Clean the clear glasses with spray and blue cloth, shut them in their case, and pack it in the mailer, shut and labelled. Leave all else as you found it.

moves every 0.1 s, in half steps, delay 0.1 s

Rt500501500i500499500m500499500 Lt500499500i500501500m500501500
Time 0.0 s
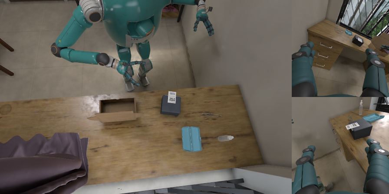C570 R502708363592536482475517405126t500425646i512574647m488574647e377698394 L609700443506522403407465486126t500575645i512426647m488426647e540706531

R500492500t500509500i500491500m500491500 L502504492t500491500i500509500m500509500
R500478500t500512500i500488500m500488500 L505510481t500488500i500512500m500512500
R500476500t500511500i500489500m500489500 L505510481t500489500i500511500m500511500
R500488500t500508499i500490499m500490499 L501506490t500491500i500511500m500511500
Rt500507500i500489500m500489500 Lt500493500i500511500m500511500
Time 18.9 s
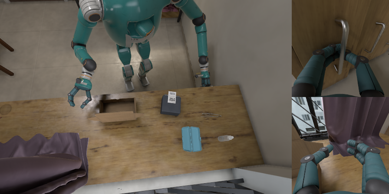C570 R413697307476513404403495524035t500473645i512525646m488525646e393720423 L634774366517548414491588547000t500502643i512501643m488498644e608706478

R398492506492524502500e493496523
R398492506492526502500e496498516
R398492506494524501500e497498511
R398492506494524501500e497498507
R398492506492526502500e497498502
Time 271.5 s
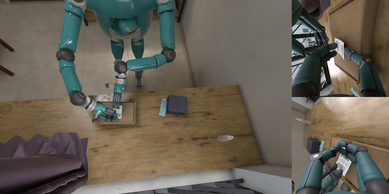C570 R467718293569567473428564474000t500493644i512502646m488503646e394689376 L466721314485562423512579561016t500517646i512484647m488484647e544693388

Rm500499500
hold
hold
hold
R502514518t500502500
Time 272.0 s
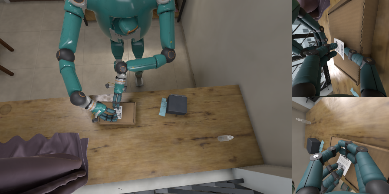C570 R467718293569567473428564474000t500493644i512502646m488503646e394689376 L467722314485562423512579561016t500517645i512484647m488484647e544693388

R504528533
R501536525
R501532509
R501526502
R502516499t500501499 Lt500500501
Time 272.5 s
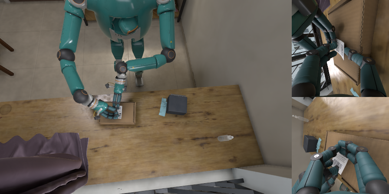C570 R467725298569567473428564474000t500493645i512502646m488502646e392694380 L467722314485562423512579561016t500517645i512484647m488484647e544693388

R500510500
hold
hold
Rm500501500
hold
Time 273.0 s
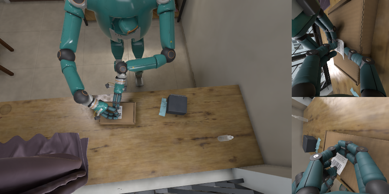C570 R467725298569567473428564474000t500493645i512502646m488500645e392694380 L467722314485562423512579561016t500517646i512484647m488484647e544693388

L499500498502500499500
L500502496512500497500t500500499
R503510501 L499504494526500496500e484472482
L499504494532500495500
R503510501502500499500 L497504495532500495500
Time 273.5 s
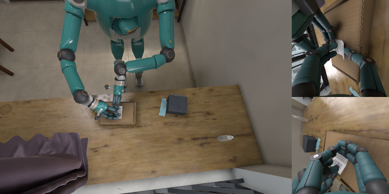C570 R467726298569567473428564474000t500492645i512502646m488500645e392694380 L466723313488574433514568572016t500517645i512484647m488484647e541688385

Rm500502501 L498504497529500494500
L497502499526500496500
R503510501 L499502505520500497500
Rm500502500 L499500510512500497500
Rt500504498i500497499m500501500 L498500513506500499500t500502501
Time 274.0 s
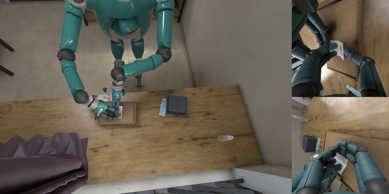C570 R467726298569567474428564474000t500492645i512502646m488499645e392694380 L466724314491586450516551585014t500515645i512484647m488484647e535683382

Rt500502499i500499500m500503501 L498498513
Rt500501499m500504501 Lt500503501
hold
Rm500504501 Lt500501500
Lt500499500
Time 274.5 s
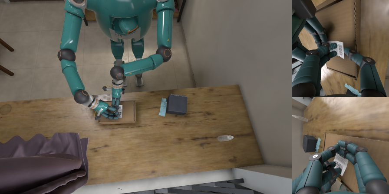C570 R467726298570567473428564474000t500491644i512501646m488498644e393694380 L466724316491587451516550585016t500518646i512484647m488484647e536684382

Rm500505502 Lt500499500
hold
L499502498
L499504498
Rt500501500 Lt500501500
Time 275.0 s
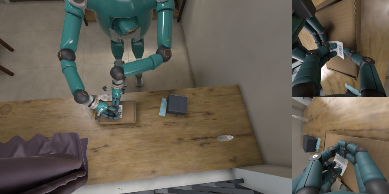C570 R467726298570567473428564474000t500491644i512501646m488499644e393694380 L466724316491587451516550585015t500516645i512484647m488484647e536684382

hold
hold
Rt500501499m500505502 L499502503
L501502509
L502500511t500502501
Rm500506502 L502500511
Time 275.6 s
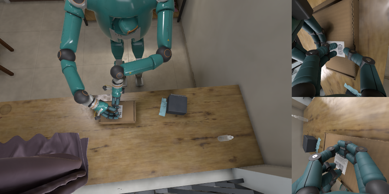C570 R467726298570567473428564474000t500491644i512501646m488498644e393694380 L466724317491587451516550585015t500516645i512484647m488484647e536684382

L500498512498500501500t500502501
L500498512496500500500
L500500507
Lt500499500
hold
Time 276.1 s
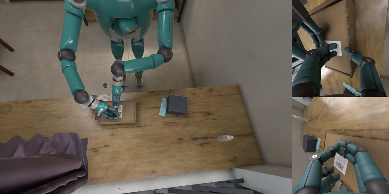C570 R467726298570567473428564474000t500491644i512501646m488498644e393694380 L466724320491586449516552584016t500517646i512484647m488484647e538686383

hold
L509492499498488508500t500494500i500505500m500505500
L517486501494478518500
Rt500501500 L521486504492474521500t500494500i500505500m500505500e528516511
L520488502491474520500t500494500i500505500m500505500
L521488499491474520500t500494500i500505500m500505500
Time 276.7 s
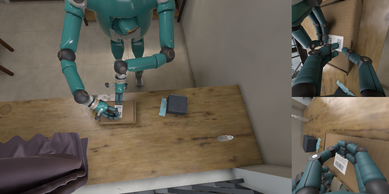C570 R467726298570567473428564474000t500491644i512501646m488499644e393694380 L470720320489581443493557582004t500511646i512490647m488489647e543689385

L520492497492474521500t500495500i500505500m500505500
L521494496493474519500i500505500m500506500
Rt500500499 L522496494493474519500t500496498i500503499m500503499
L523498491491474520500t500494497i500505498m500505498
L523502491491474520500
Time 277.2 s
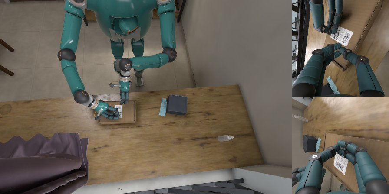C570 R467726298570567473428565474000t500490644i512501646m488498644e393694380 L476718319489574434462558572000t500505645i512495646m488495646e547696390

L522504489491474520500
Rt500501500 L522504489494474520500t500498499i500502499m500502499
L523504488494474520500
L522508489491474520500e505520516
L520518490492474517500t500497499
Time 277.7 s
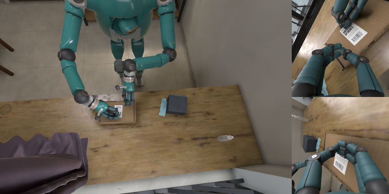C570 R467726298570567473428565474000t500490644i512501646m488498644e393694380 L482719316493567426435553554000t500505645i512495646m488495646e549702395

L518530491492478514500
L510532494496488509500
L503532498
L499522498
L500516500500500500500
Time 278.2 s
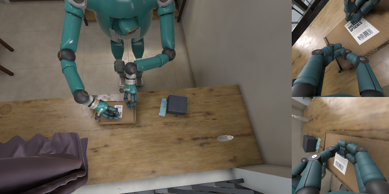C570 R467726298570567473428564474000t500490644i512501646m488499644e393694380 L485725315496564423426549545000t500504645i512495646m488494646e548707399

hold
Rm500506502
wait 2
R499508498 L501512497
R498506501
R498506515
R496506533 L502510499
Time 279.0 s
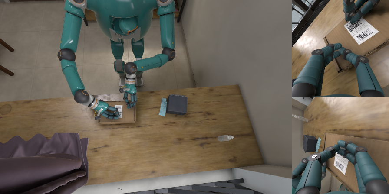C570 R467726300570567473428564474000t500490644i512501646m488499644e392695381 L485725315496564423426550545000t500504645i512495646m488493646e548707400

R494506544e463514525
R493508546
R487508536
R479506522t500501500
R481506493
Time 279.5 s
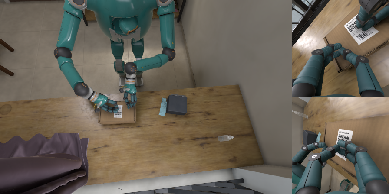C570 R464726310570567473428564474000t500491644i512501646m488500644e383698387 L485725315496564423426550545000t500504645i512495646m488493646e548707400

R491504466
R499504452m500504502
R503504451
R507504454t500501500
R515504460
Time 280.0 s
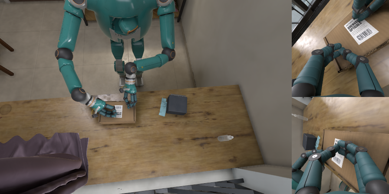C570 R464726299570567474428565474000t500491644i512501646m488500644e390694381 L485725315496564423426550545000t500504645i512495646m488493646e548707400

R529506478
R539506499t500502499
R530508522
R514508538m500503501
R500508547
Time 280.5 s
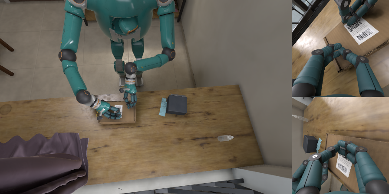C570 R471725301569567473428564474000t500491644i512501646m488500645e393695380 L485725315496564423426550545000t500504645i512495646m488493646e548707400

R497508549
R497508544
R499508536e474508518
R499506522
hold
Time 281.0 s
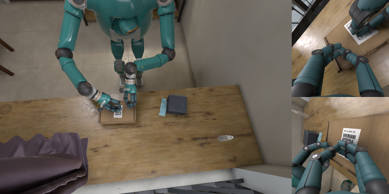C570 R470726311569567473428564474000t500491644i512501646m488500644e385698386 L485725315496564423426550545000t500504645i512495646m488493646e548707400

Rt500502500
hold
R498502501i500500499 L502508499t500498499m500503499
R498486501t500496500i500506500m500508502 L502492499t500504500i500497500m500498500
R495466503t500487501i500515501m500518502 L505470501t500515501i500487501m500488501
R486444508t500481501i500516501m500522502 L512446509t500519500i500482500m500484500e515480486
R477436516t500484501i500519501m500519501 L521436520t500519500i500482500m500483500
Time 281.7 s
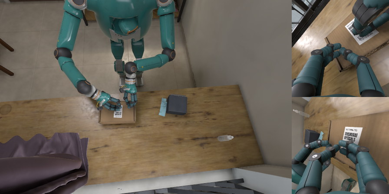C570 R469721312569567473428564474008t500485645i512509646m488510646e383696385 L486720315496564423426549545005t500511646i512489647m488489646e550705398

R470438523m500512500 L530436526m500489500
R466442528 L532442530
R466448525t500499500 L531450528
R470456523 L526454524e523484495
R475464520 L525462518
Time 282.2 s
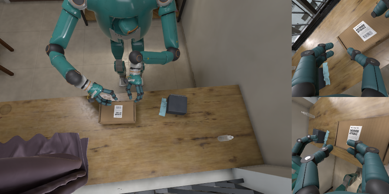C570 R461704318569567473428564474036t500473646i512525647m488526647e373690387 L494704323496564423426549545035t500527645i512475646m488475646e557701397

R481472514t500501500 L518472515
R490484506 L511486510
Rm500499500
hold
R500502500
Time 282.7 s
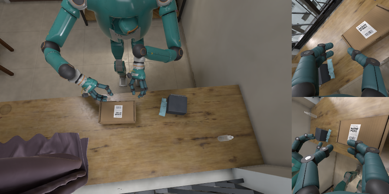C570 R457699320569567473428565474035t500473646i512525647m488526647e371688388 L497699325496564424426549546035t500527645i512474646m488475646e558700397

hold
L500500500
hold
L500500500
hold
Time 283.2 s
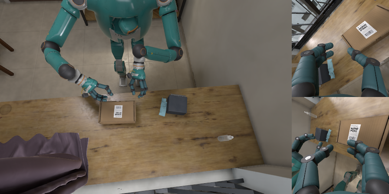C570 R457699320570567473428565474035t500473646i512525647m488525647e371688388 L497699325496564424426549545035t500527645i512474646m488475646e558700397

hold
hold
hold
hold
hold
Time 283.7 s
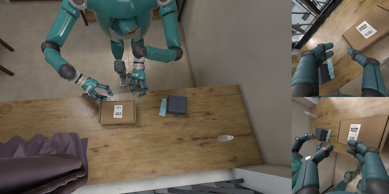C570 R457699320570567473428565474035t500473646i512525647m488525647e371688388 L497699325496564424426549545035t500527645i512474646m488475646e558700397

done
